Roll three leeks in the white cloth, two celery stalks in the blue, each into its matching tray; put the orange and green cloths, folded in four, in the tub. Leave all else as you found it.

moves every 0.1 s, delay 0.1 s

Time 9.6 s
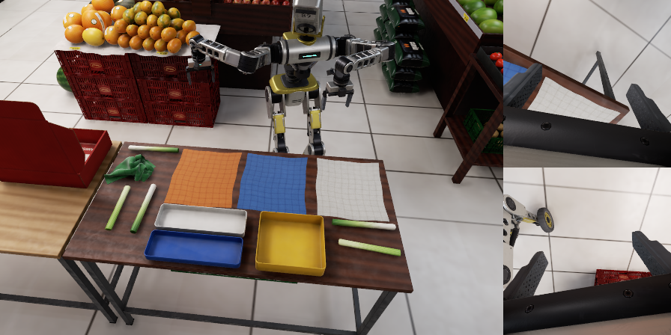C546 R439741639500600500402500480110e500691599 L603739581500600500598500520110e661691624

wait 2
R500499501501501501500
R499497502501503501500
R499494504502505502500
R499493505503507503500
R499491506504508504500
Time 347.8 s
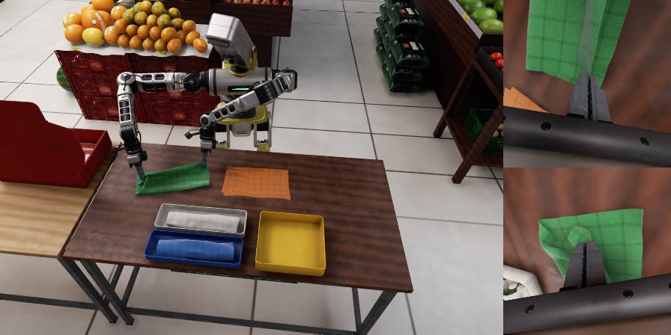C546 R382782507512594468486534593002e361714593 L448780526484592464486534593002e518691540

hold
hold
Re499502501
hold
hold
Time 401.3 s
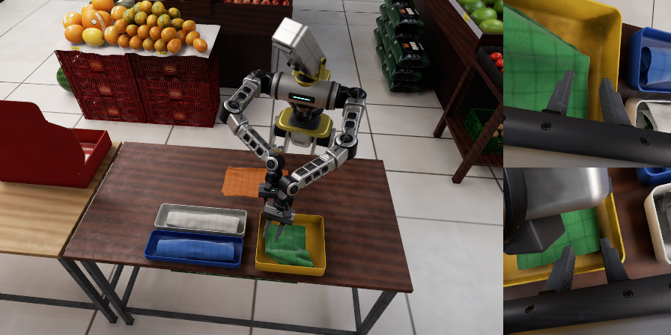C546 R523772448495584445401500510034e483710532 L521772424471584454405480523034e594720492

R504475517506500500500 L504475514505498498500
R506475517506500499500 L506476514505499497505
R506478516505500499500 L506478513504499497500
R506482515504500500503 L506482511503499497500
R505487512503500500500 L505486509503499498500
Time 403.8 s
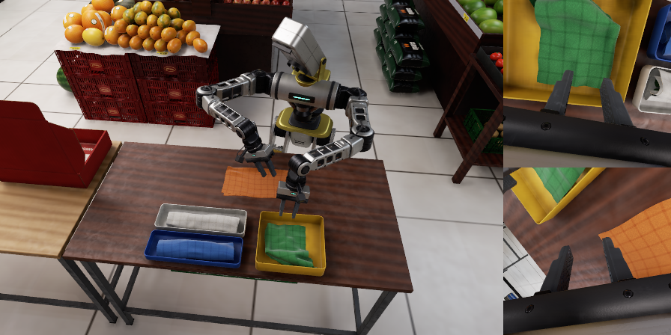C546 R521746480547584473429554545040e455706554 L537756437486596475402489514033e606707489

R498494513506507484500 L507502502503499498500
R498493512506507485500 L507502502503500498500
R498492511506506485500 L507502502503500499500
R498493511506506485500 L506502502503499499500
R499493510508505486500 L506502503503499498500
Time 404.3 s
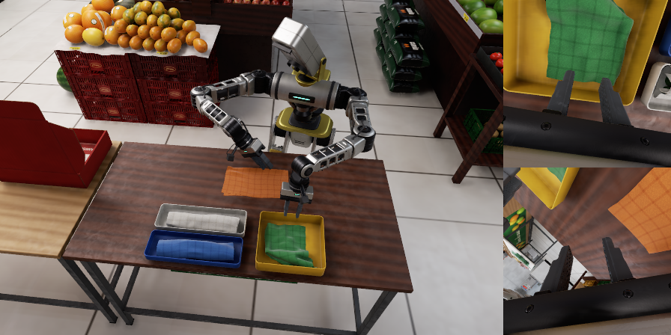C546 R520742486565572474451565558040e449711561 L541757438489597479401491513033e607708489

R499493510510503487503 L506502503502500498497
R499493510511502487500e497505507 L506503502502500499497
R500493510511502487500e498504504 L506504502503500499500
R500492509512502487500 L505504502503500498500
R499492509512502487500 L505504502503500498500
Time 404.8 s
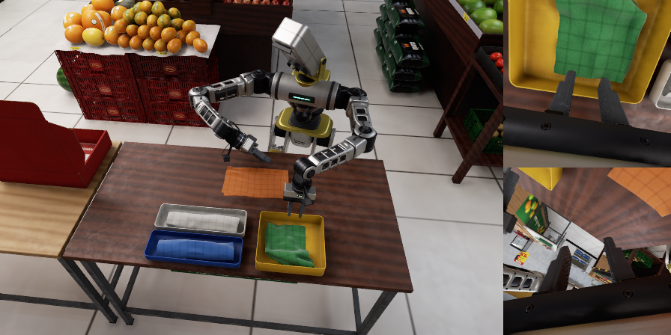C546 R520738491580558483471562573043e446715566 L544759439492598484401493512030e608708489

R499492509512502488500 L505505502
R500493509512502488503 L505505502502500499500
R500493509511502487500 L505505502503500498500
R499493509511502487500 L505505502503500498500
R499492508512502487500 L504506502503499499500
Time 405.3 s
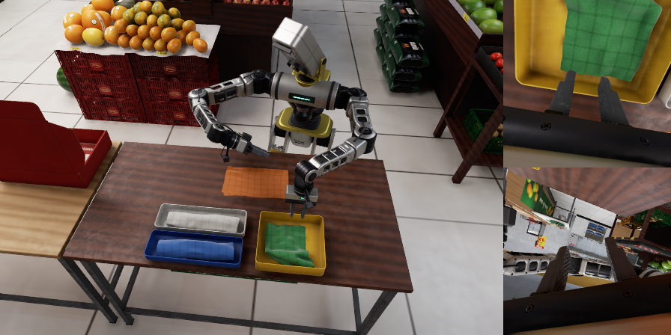C546 R519734497592538491489547588046e445721569 L547762440495599489401496512030e608709489

R500492508512502487500 L505506502503499499500
R500492508512502487500 L504506502502500498500
R500492508511502487503 L504506502502500498500
R500492507511502488500e497504509 L504507502503500499500
R500492506512502488500 L504508502503500499500
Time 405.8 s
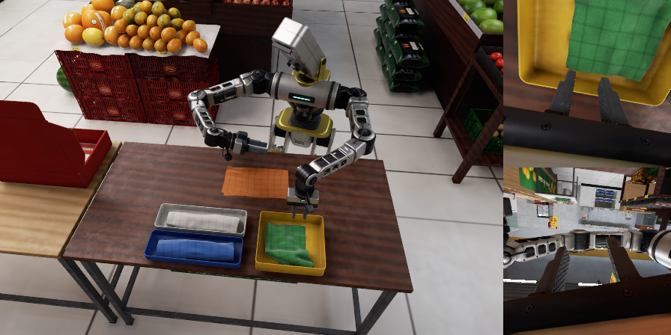C546 R519729501598516493502527596049e443725574 L549765442497600495401498511030e608711489

R500492506512502487500 L503508502502500498500
R500493506512502487500 L502507502502500498500
R500493506510502488500 L502506502502500499500
R500493504509502490500 L503506501502500499500
R500495503507501493500 L502505501502500499500
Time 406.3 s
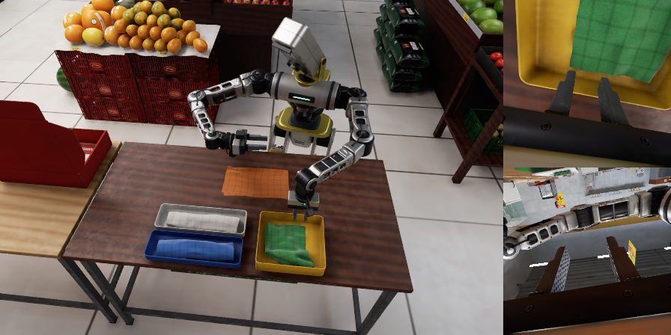C546 R519725504599496490510505599049e442729578 L551769442500600499401500511030e607713489

R500497502505501495500 L501503501
hold
R501499501500500499500
hold
R500500500
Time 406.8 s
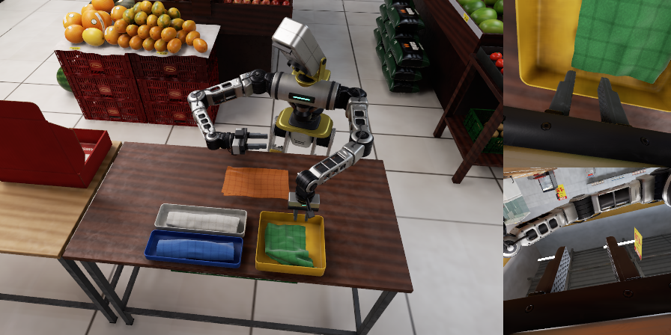C546 R520724505599491489511500599049e442729579 L551770443501600500401501511030e606714489

L500502500
L500507500
L500514500
L500521501
L500525501
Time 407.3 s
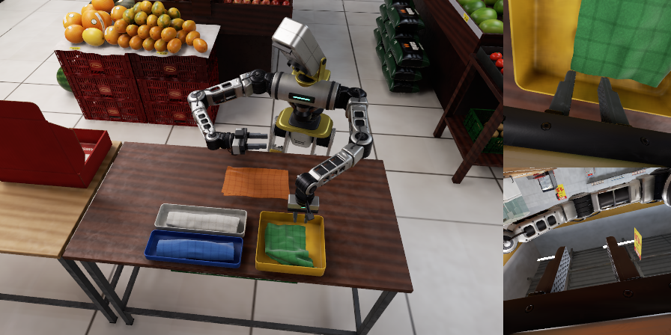C546 R519724505599491489511500599049e442729579 L551776443500600500401500511030e606716489

L500525500501500500500
L500521500
L500516501
L500512500
hold
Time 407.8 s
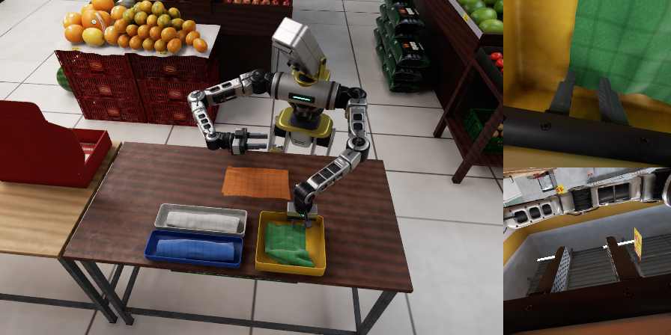C546 R520724505599491489511500599049e442729579 L551786443500600501401500511030e605721489

L500502500
hold
hold
L500500500500500500497
L500501500
L500502500
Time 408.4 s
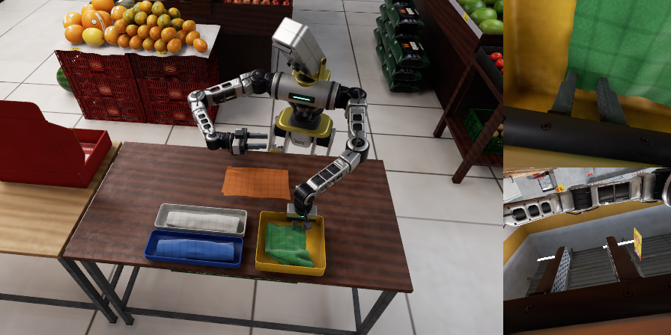C546 R519724505599491489511500599049e442729579 L551787443500600501401500511027e605722489

L500503500
L500504500500500500497
L499504500
L498504500500500500495
L498504501
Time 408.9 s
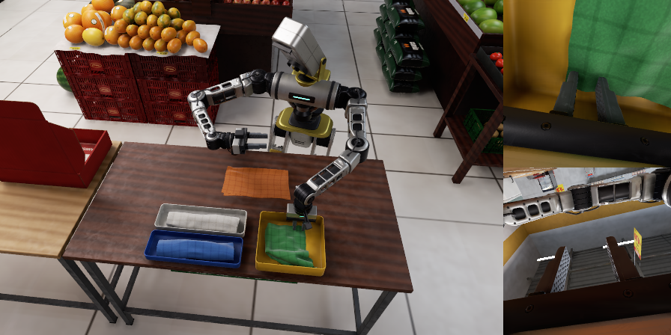C546 R520724505599491489511501599049e442729579 L551787443500600500401500511020e605722489

L498504501500500500495
L497504501
L497504501500500499495
L497504501
L498504501501500500497
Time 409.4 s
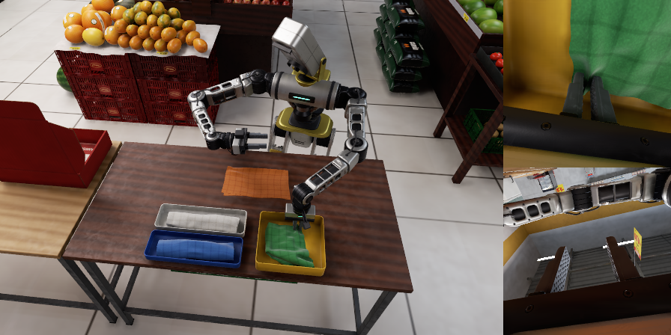C546 R520724505599491489511501599049e442729579 L549787443500600500401500510011e603722490

L497504501
L497504501500500500495
L497504501
L498504501
hold
